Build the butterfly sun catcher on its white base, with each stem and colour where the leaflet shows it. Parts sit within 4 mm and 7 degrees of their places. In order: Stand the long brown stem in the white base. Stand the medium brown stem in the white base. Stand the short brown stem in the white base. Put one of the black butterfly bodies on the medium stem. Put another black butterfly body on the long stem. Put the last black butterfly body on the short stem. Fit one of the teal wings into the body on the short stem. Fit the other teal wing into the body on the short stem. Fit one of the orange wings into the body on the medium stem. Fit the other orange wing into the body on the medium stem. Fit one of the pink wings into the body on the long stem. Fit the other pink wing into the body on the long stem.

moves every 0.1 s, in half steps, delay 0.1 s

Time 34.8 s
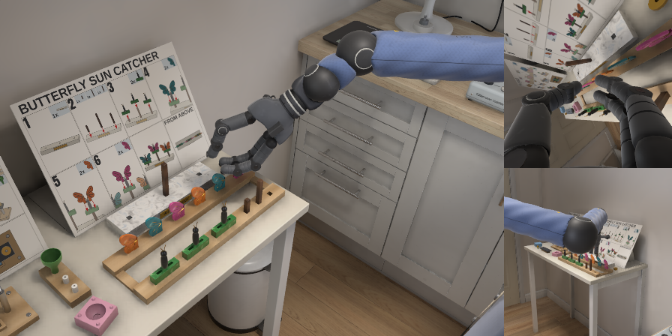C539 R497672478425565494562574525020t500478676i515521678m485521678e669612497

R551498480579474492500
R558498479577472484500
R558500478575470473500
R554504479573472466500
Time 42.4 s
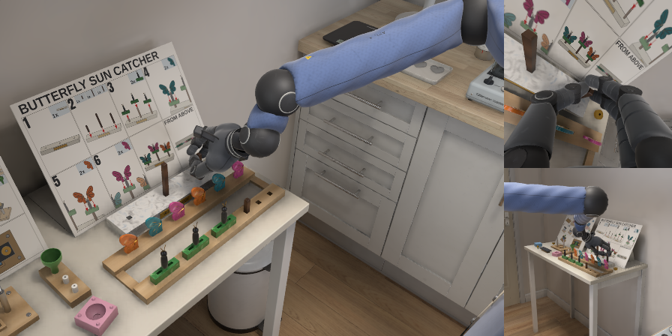C539 R479686496449564557530451582000t500491675i515504675m485513677e616592498

Rt500506498m500489496
hold
R498498498t500503499i500499500m500494498
Rt500500499i500499500m500499500
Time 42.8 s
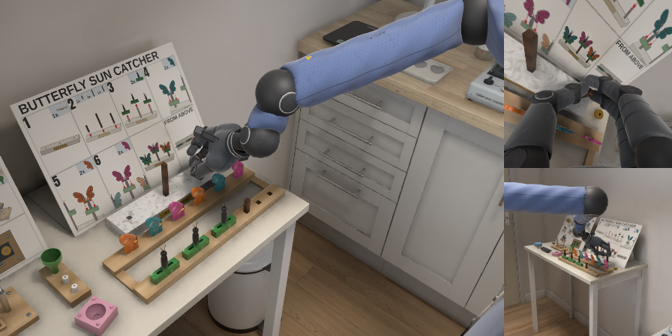C539 R479686496449564557530451582000t500490676i515504676m485514678e616592498

R498496498t500499500i500502500m500501500
Rt500497500i500503500m500503500
Rt500496500i500505500m500504500
Rt500491500i500511501m500508500
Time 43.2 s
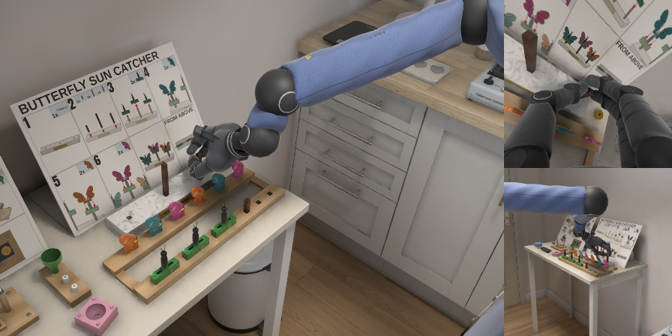C539 R479686496449564557530451582002t500487676i515507676m485516678e616592498

R504492493t500491501i500512502
R509484488i500510502m500502500
R511478486i500506501
R509478486497500495500
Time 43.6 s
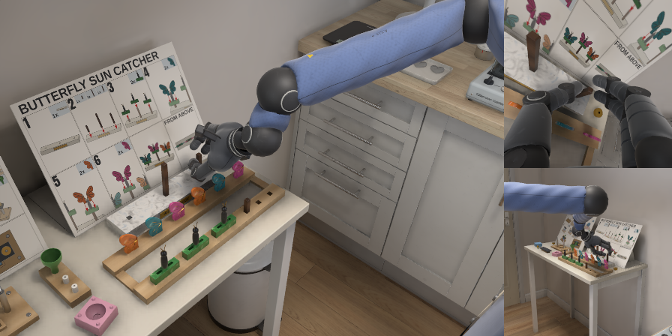C539 R480684495449564557530451582019t500479676i515519677m485521678e617591498

R515482477492500490500t500499500
R528486463487500483500
R548488449485498476500i500501500
R561490435483498474500e486460497
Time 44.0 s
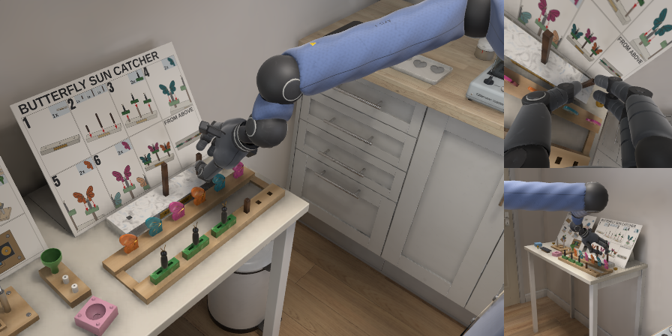C539 R487681488455574551524456586020t500478676i515520678m485521678e615586498

R569494427481500473500e477426493
R571496425481500473500e468390485
R566498428482498472500e469392481
R561504435480498471500e477418483
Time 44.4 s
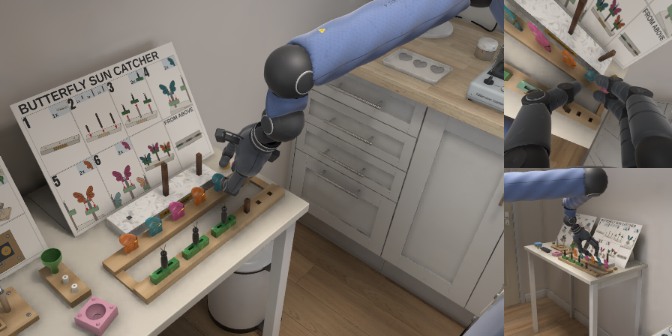C539 R502682472469586540516463592020t500478676i515521678m485521678e610567496

R545504452483500476500e482452488
R526510473487500483500
R509510488492500490500
R501502494
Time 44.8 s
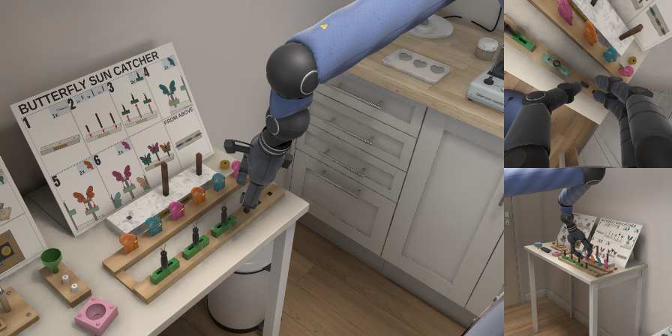C539 R508683466479593531511470595020t500478676i515521678m485521678e608561494

hold
hold
hold
R498508500500500498500
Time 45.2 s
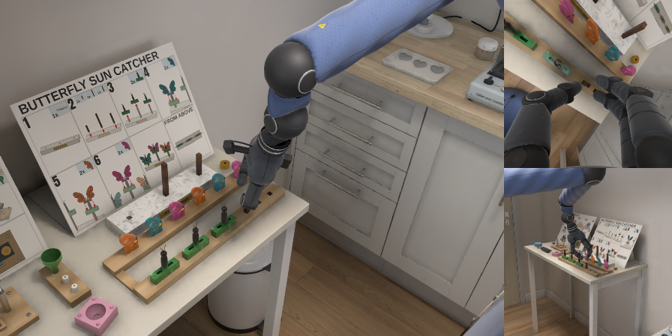C539 R508683465479593531511471595020t500478676i515521678m485521678e607561494

R497520503
R495532505
R495538505t500504500i500497500m500496500
R495534505500498500500i500496500m500495500
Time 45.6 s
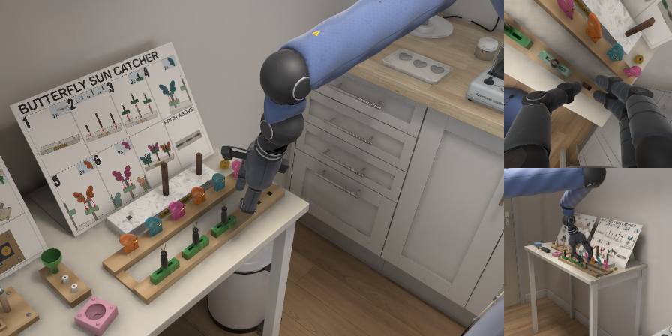C539 R508690467480593531511471595019t500479676i515520678m485520678e606566494

R495524503t500504500
R498512500500500500500t500504500i500496500m500495500
Rt500504500i500496500m500495500
Rt500504500m500495500
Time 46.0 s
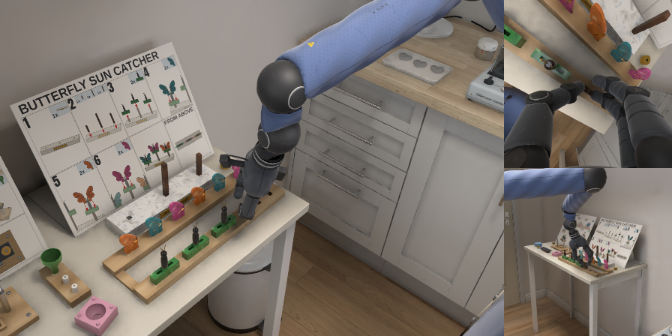C539 R507694468480593530510471595008t500484676i515516678m485514678e606569494

Rt500504500i500496500m500495500
Rt500502500i500496500m500498500
Rt500499500i500496501m500500499
Ri500496500m500500499
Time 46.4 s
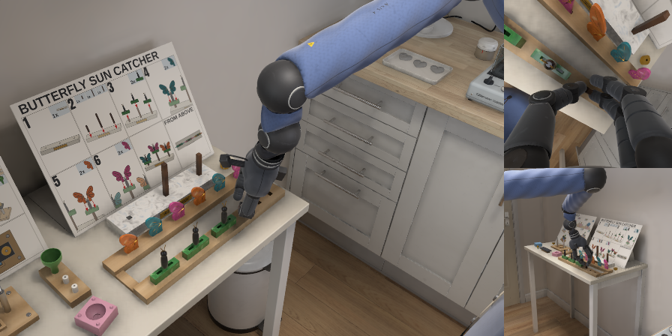C539 R507694468480593531510471595003t500486677i515511678m485512679e606569494

R498496498i500495500
R498486498t500505498i500498499m500496499
R498472498t500510497i500496498m500493498
R495456497t500513495i500495496m500490496
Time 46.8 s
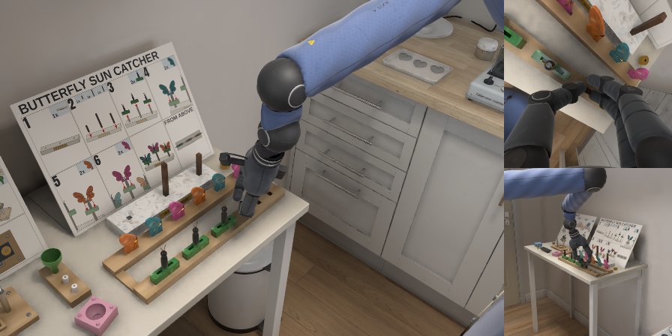C539 R507691468480593531510471595000t500487676i515507677m485512678e606567494

R485446493t500510496i500495497m500490496
R455440488m500488495e460436475
R426438484e429420458
R402450481500502498500e415448455
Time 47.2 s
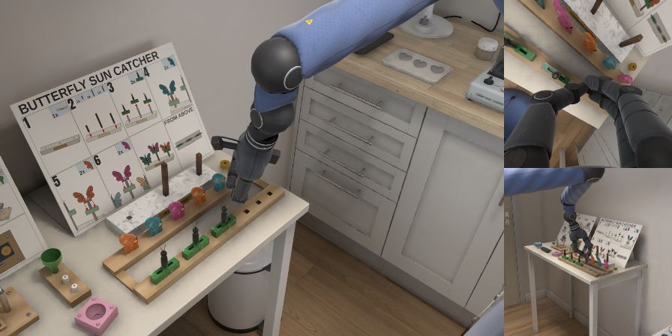C539 R498679466480593531510471595000t500489676i515504675m485512678e598554489

R394466480e417484460
R392478479
R394484480502500500500
R392490479
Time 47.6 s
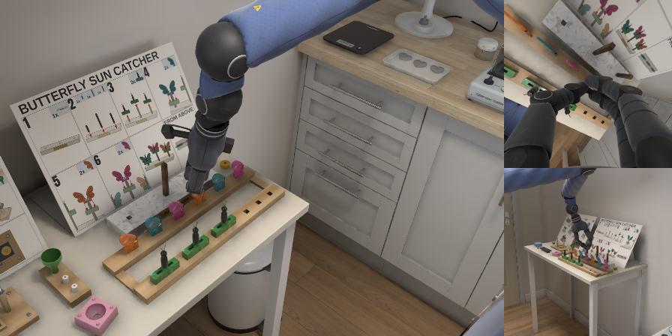C539 R476674463482593531511471595000t500489676i515504675m485512678e580552480

R388494476
R390504477
R396516478
R414536482502502502500
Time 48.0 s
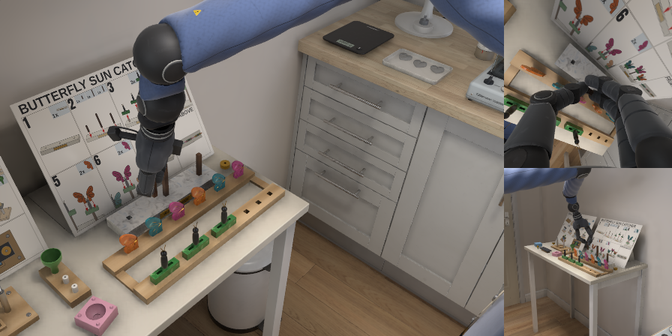C539 R452676459482593531511471595000t500489676i515504675m485512678e561556469

R437550487
R467550491
R488536498
R500520498
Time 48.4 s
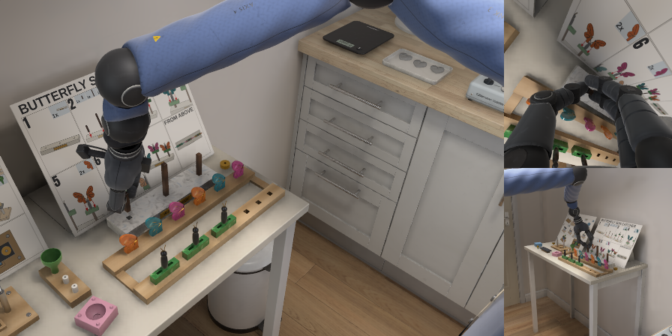C539 R443686457482593531512471595000t500489676i515504675m485512678e552564463

R502504498502500500500
R500498498502500500500
hold
hold
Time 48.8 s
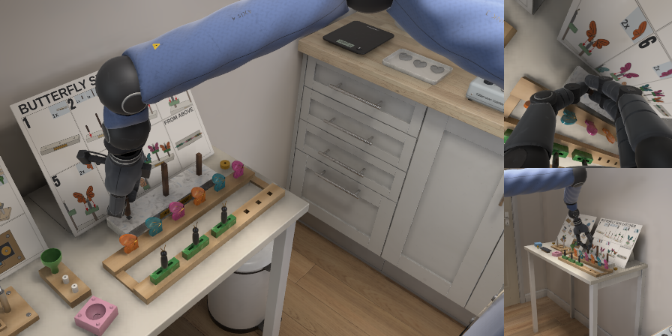C539 R443686457482593532512470595000t500489676i515504675m485512678e552565463

hold
hold
R502498500
Rt500507497m500487495
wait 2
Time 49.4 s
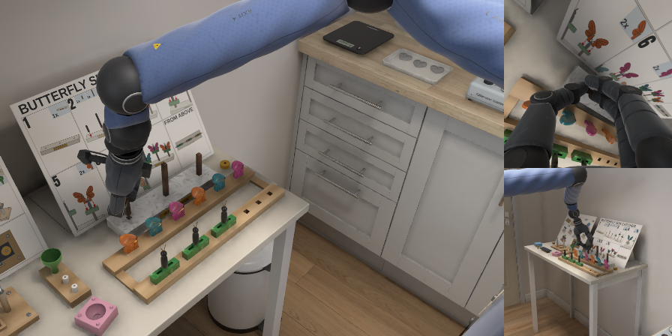C539 R443687457482593532512470595000t500489676i515504675m485512678e552565463

R503500497
R505502497
R504504499502500498500
R502504498
